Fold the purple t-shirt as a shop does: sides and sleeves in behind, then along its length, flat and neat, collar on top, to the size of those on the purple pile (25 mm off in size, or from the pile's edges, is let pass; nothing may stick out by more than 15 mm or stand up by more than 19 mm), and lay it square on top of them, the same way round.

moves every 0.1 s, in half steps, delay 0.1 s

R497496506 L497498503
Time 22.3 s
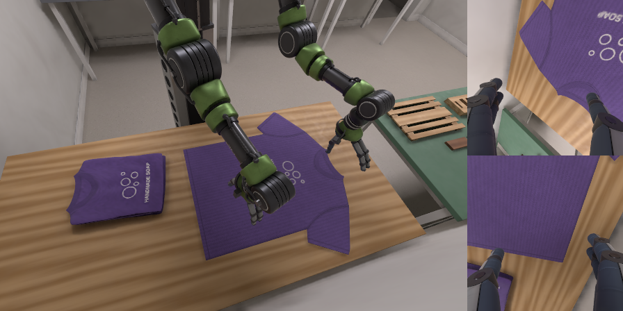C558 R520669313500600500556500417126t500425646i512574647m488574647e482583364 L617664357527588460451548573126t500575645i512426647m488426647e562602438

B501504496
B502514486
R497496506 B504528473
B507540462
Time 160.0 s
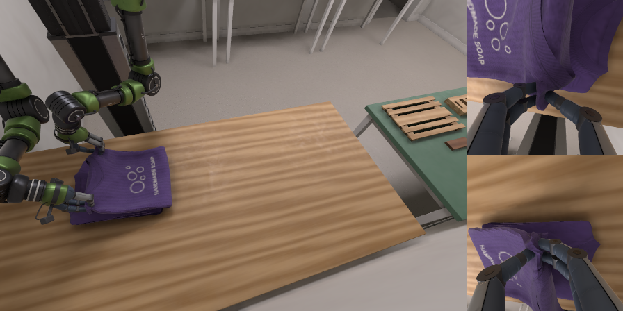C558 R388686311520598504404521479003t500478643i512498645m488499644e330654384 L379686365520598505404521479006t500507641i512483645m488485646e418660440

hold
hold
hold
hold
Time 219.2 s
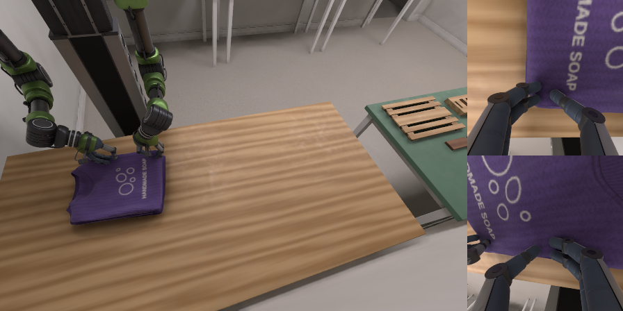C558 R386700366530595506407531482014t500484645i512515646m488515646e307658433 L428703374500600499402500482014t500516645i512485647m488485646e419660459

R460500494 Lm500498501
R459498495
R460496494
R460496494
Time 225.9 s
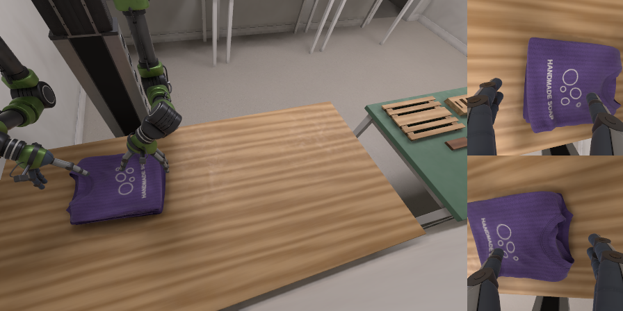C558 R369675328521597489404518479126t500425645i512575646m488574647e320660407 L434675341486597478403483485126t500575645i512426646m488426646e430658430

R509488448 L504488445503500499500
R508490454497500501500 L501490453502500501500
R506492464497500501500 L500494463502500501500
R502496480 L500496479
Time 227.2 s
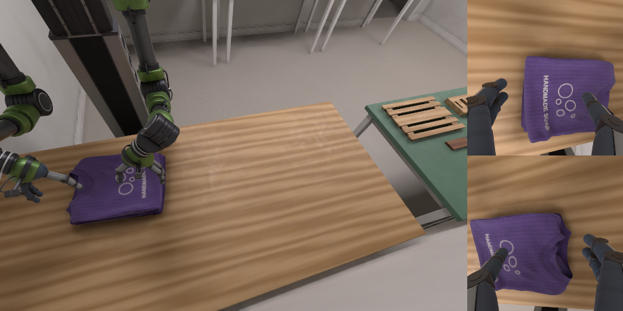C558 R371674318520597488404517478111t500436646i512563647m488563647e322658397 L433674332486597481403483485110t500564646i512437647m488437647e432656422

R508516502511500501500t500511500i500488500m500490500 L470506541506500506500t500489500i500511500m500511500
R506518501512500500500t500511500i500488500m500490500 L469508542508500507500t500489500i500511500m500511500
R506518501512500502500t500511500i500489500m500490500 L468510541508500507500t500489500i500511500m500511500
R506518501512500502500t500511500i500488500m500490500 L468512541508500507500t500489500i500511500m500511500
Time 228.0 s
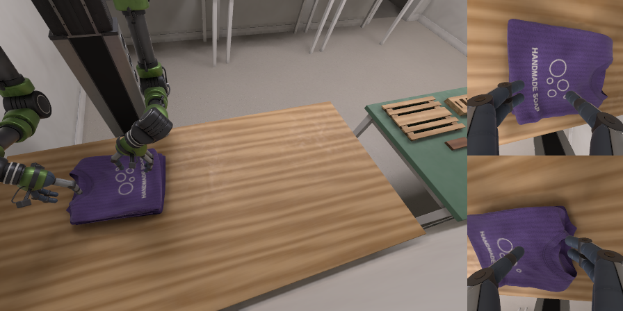C558 R373681318519598501404519481063t500460646i512538647m488542647e324657393 L423678346479597489404477483061t500540646i512462647m488462647e428659432

R503520499t500512500i500488500m500488500 L470516541507500508500t500487500i500512500m500512500
R503520499502500497500t500513500i500488500m500487500 L470518541508500507500t500487500i500513500m500513500
R502520501t500506500i500494500m500487500 L469520540t500496499i500503499m500503499
R500520500500500496500t500506500i500494500m500493500 L469520540t500487495i500511497m500510497
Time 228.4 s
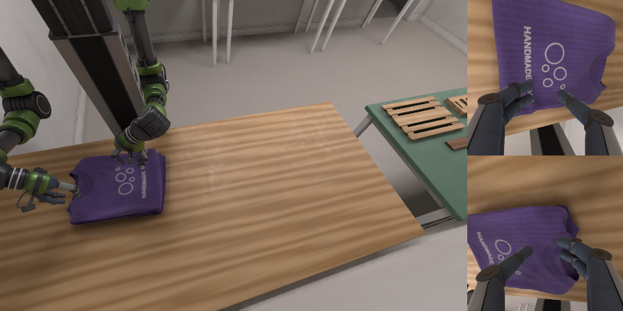C558 R374685318520598504404521481031t500476646i512522647m488526647e324657393 L416681354474596494405473482029t500523646i512477647m488478647e425660440

R500518500t500503499i500498499m500498499 L469520542t500498499i500502499m500501499
R500518500t500509497i500494498m500495498 L470520541t500488497i500509498m500509498
R502518501499500497500t500503499i500498499m500497499 L471524539t500482492i500514495m500515495
R502518501500500496500t500506498i500495499m500493498 L472528537t500503502i500498502m500498502
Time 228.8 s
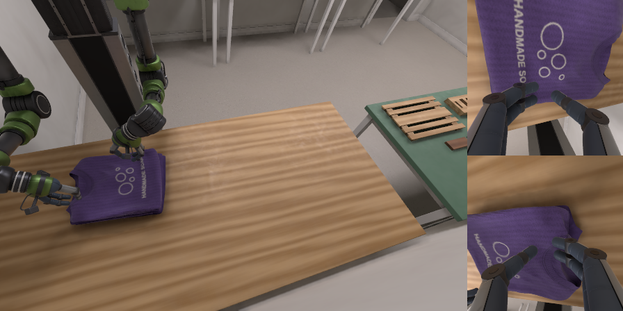C558 R374689317522597504404522481019t500483644i512517646m488519646e323657393 L411685361474596494405473482014t500514643i512484645m488484645e422660449

R500520500t500508497i500493498m500492498 L475532536t500509504i500495503m500495503
R500520500t500497501i500502501m500501501 L477536533
R499520502 L483540527t500505502
R499522502i500505502 L487544523
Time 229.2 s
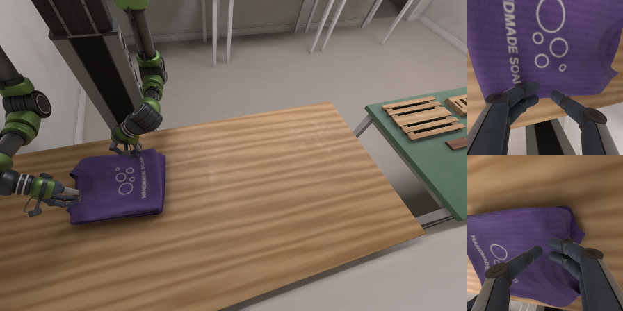C558 R374692317524597505405524481009t500488643i512513645m488513645e323658394 L407690367474596495405473482018t500518645i512483647m488483647e421660456

R499518502 L493542517
R499512502 L497534510
R499506502 L499520506
hold
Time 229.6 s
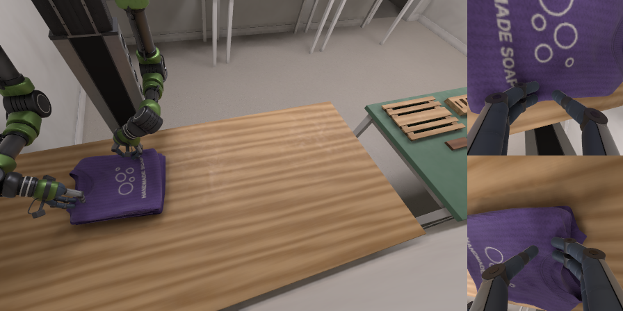C558 R374696317524597505405524481020t500481645i512518647m488518647e323658394 L405699370474596495405473482020t500519646i512482647m488482647e420660460

hold
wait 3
L500498500
hold
hold
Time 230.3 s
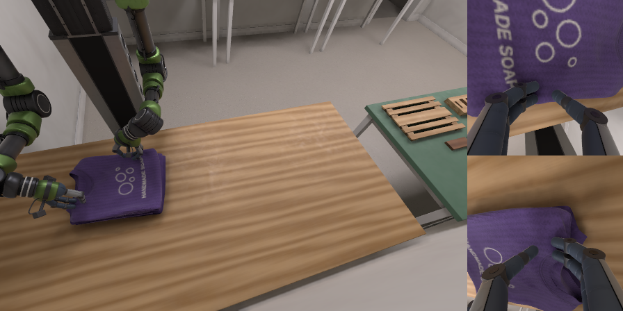C558 R374696317524597505405524481020t500481645i512518647m488518647e323658394 L405699370474596495405473482020t500519646i512482647m488482647e420660460

hold
R501500503 L505502503
R501502503 L509504505
R501504503 L517506507
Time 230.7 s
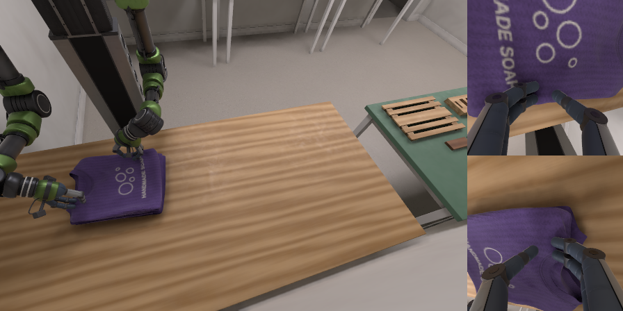C558 R374696317524597505405524481020t500481645i512518647m488518647e323658394 L405699370474596494405473482020t500519646i512482647m488482647e420660460

R499506502 L521508507
R499506502 L526506507
R499506502 L527504508
R500506500 L529500509
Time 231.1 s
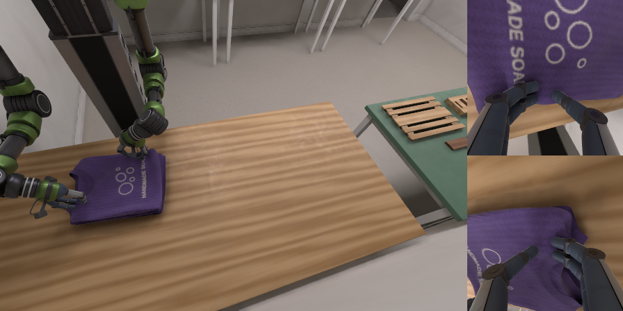C558 R374698317524597505405524481020t500481645i512518647m488518647e323658395 L409701371473596494406473482020t500519646i512482647m488482647e420660460

R499506502 L529500509
R499506502 L528500507
R501506503 L528500507
R501506503 L528500507
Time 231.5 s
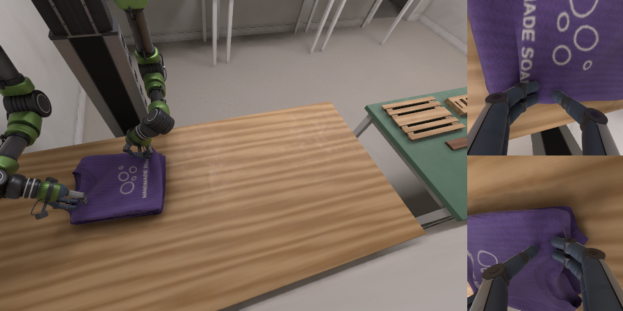C558 R374699317524597505405524481020t500481645i512518647m488518647e323658395 L415701372473596494406473482020t500519646i512482647m488483647e419660460

R501504503 L530500508i500499500m500499500
R499504502 L529500509
R500506500 L530500508m500498500
R500506500 L528500507
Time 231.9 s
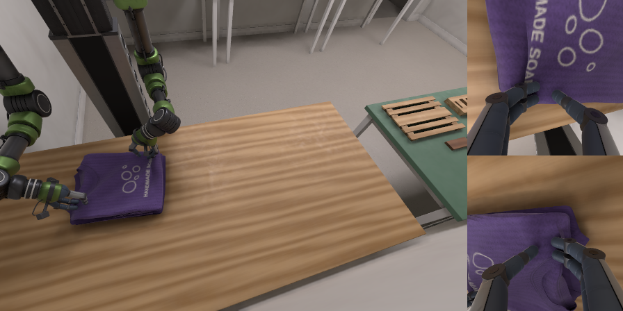C558 R374700317524597505405524481020t500481645i512518647m488518647e323658395 L420701373473596494406473482019t500519646i512483646m488484646e419660459

R500506500 L528500507
R499506502 L528502507i500497501m500497501
R499506502 L528502507
L524504507i500496501m500496501
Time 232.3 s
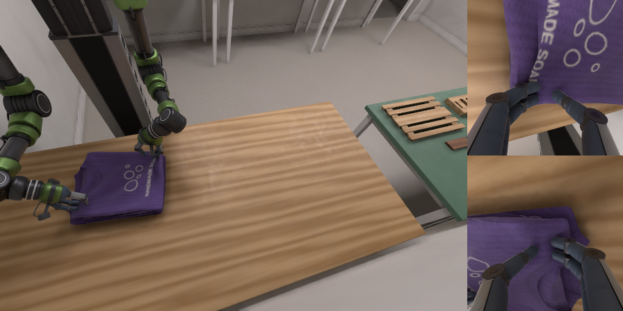C558 R374701317524597505405524481020t500481645i512518647m488518647e323658395 L425701374473596494406473482018t500519646i512484646m488484646e418660458

R501504503 L518506505i500495501
Lm500495502
Li500494502
Lm500494502
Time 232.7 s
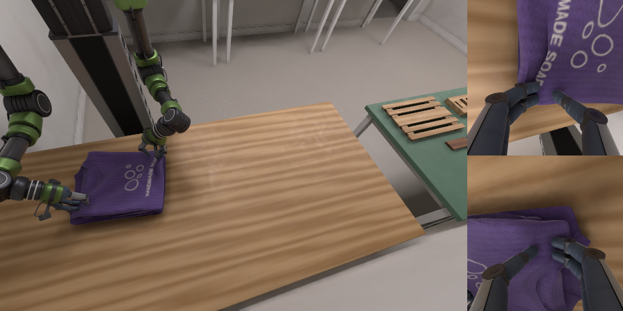C558 R374702317524597505405524481020t500481645i512518647m488518647e323658395 L428701374473596494406473482019t500519646i512483646m488483646e419660457

hold
Li500496501
hold
Lm500495502
Li500497501
hold
hold
Li500498501
hold
hold
hold
hold
Li500498501
Lm500496501
hold
Li500499500
hold
hold
hold
hold
hold
hold
hold
Li500498501
hold
hold
hold
hold
hold
hold
hold
Li500499501
hold
hold
hold
hold
Li500498500
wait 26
Li500499501
Lm500496502
hold
hold
hold
Lm500495501
hold
hold
hold
Li500498500
hold
hold
hold
Li500498501
hold
Lm500496501
hold
hold
hold
hold
hold
Li500499501
hold
hold
hold
R499490502 L498496503497500501500i500498500
R499482502 L498488503496502500500
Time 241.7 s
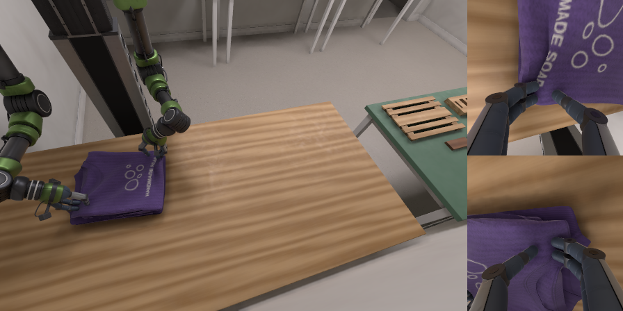C558 R374702317524597505405524481020t500481645i512518647m488518647e323658395 L428701374474596494405473482020t500519646i512482647m488482647e419660456

R498470503 L498476503491502500500
R500464504 L498468503489500499500
R500464504 L499466502489500499500i500501500m500499500
R500472504 L499472502492500498500m500503500
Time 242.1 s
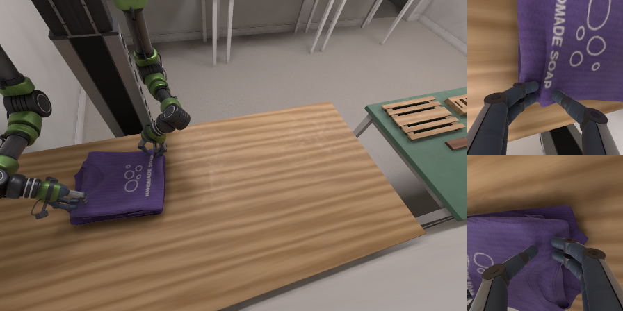C558 R374697318524597505405524482020t500481645i512518647m488518647e323658395 L428697375474596489405473484023t500519646i512481647m488478648e417660458

R499484502 Lm500503499
Lm500503499
hold
hold
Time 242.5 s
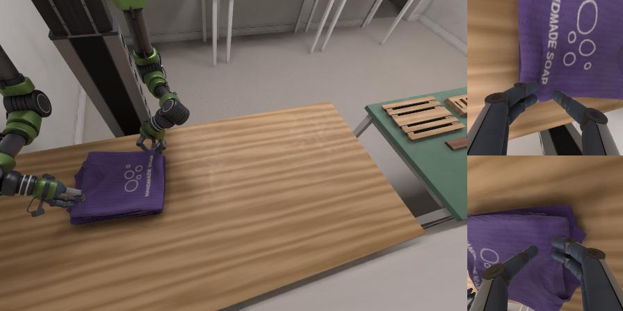C558 R374694318524597505405524481020t500481645i512518647m488518647e323658395 L428694375475596487405473484021t500519646i512482647m488481647e417660459

hold
R503494515 L498496499t500508500i500492500m500492500
R507492529 L498492492497500501500t500517500i500483500m500484500
R511488550 L497488485t500518500i500481500m500482500
R515486563 L496488479
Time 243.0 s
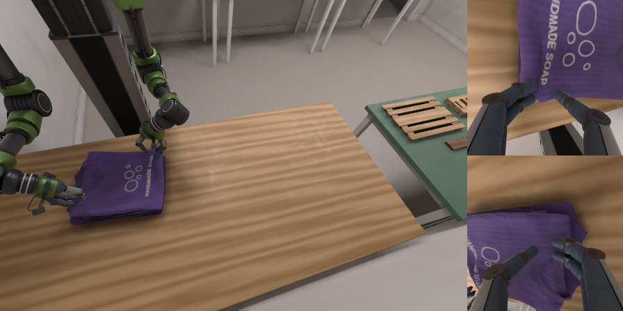C558 R375694320524597505405524481020t500481645i512518647m488518647e322658396 L428694374475596487405473485034t500526646i512475647m488475647e417660458

R519486573 L495490476m500493500
R521490574 L496492475498500499500
R521494574 L498494476t500501500
R521496574 L499496477
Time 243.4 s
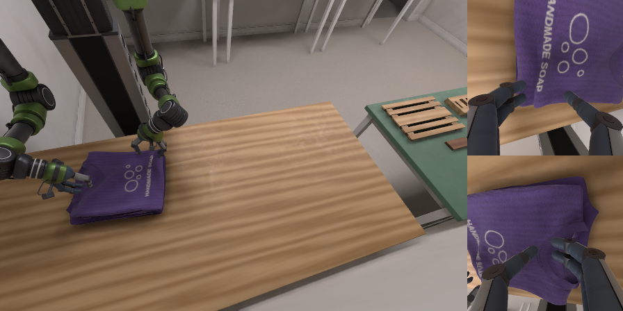C558 R378691333523597504405524481020t500481645i512518647m488518647e320660408 L427692369475596486405473485059t500538646i512462647m488463647e420660455

R521498574 L500500475502500501500
R522500574 L500504475503500502500
R523502573 L499508477506500501500
R523506573 L500512479506500501500
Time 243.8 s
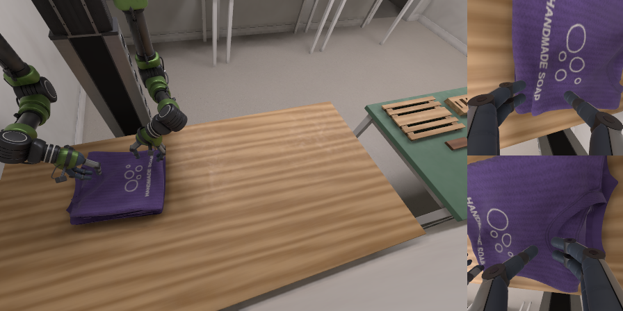C558 R382691345523597504405524481020t500481645i512518647m488518647e317660416 L427692365474596487405473485059t500539646i512462647m488462647e422660451

R523508573 L499516486506500501500
R524512571 L500518491506500501500
R520526562 L500524496506500501500
R513540551 L502530497506500501500
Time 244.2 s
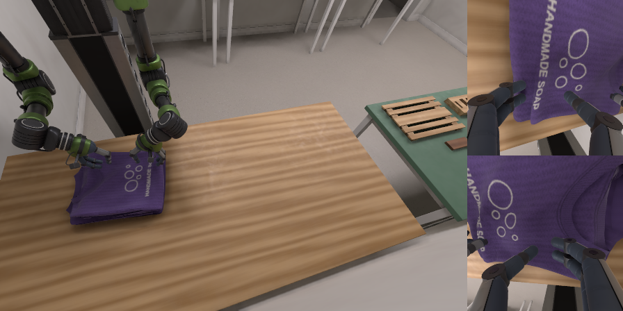C558 R386693358523597504405524481020t500481645i512518647m488518647e312660424 L427695362474596491405472483059t500539646i512462647m488462647e423660447

R506546533 L501528498506500501500
R502540517 L500520500
R501524507
hold
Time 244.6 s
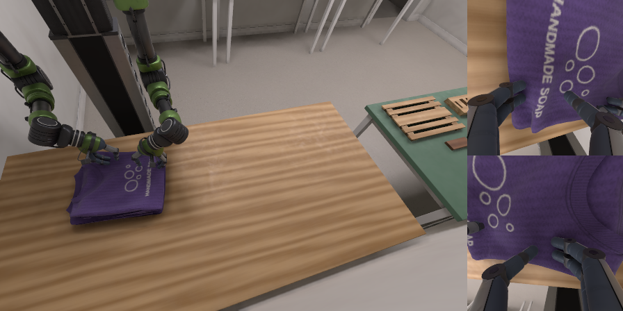C558 R388700365523597505405524481020t500481645i512518647m488518647e308659429 L428700361473596495406472482059t500539646i512462647m488462647e424660445

hold
R499500502
Lm500499500
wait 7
Rm500501500
hold
hold
hold
R497500501
R494500499 Li500499500
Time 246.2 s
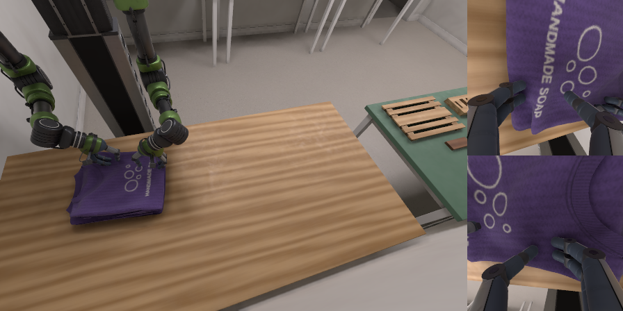C558 R388701365524597505405524481021t500481645i512518647m488518647e308659429 L428700361473596495406472482059t500539646i512462647m488462647e424660445

R489500496 Li500499499
R485500494 Lm500499499
R483500493
R482500495
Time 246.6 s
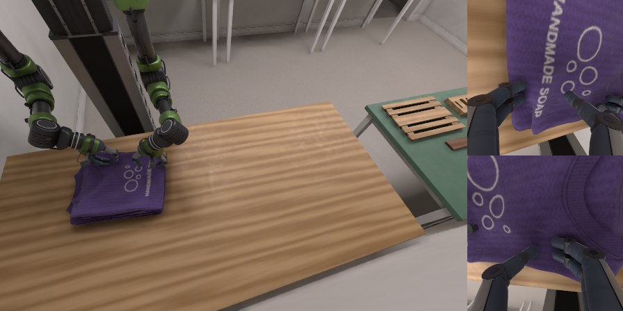C558 R386702364524597505405524481020t500481645i512518647m488518646e308659429 L428700361473596495406472482060t500539646i512462646m488462646e424660445

R482500495
R483498493 Li500500501m500499501
R485498494
R489500496i500501500
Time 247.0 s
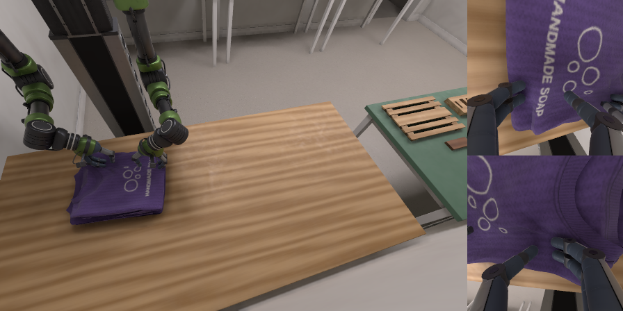C558 R383701362524597505405524481020t500481645i512517647m488518646e309659430 L428700361473596495406472482060t500539646i512462646m488461646e424660445

hold
hold
hold
hold
hold
Ri500502500
Ri500502501
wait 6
Rm500501501
hold
hold
Lm500500501
Ri500501500
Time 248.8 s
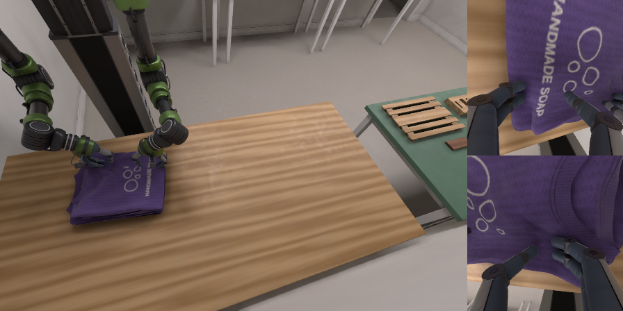C558 R383702362524597505405524481020t500481645i512518647m488518647e309659430 L428700361473596495406472482059t500539646i512462647m488462646e424660445

Rm500501500
hold
Lm500500499
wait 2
Lm500499500
hold
R499494502m500502500
R499488502
R500478504
R501470507m500501500
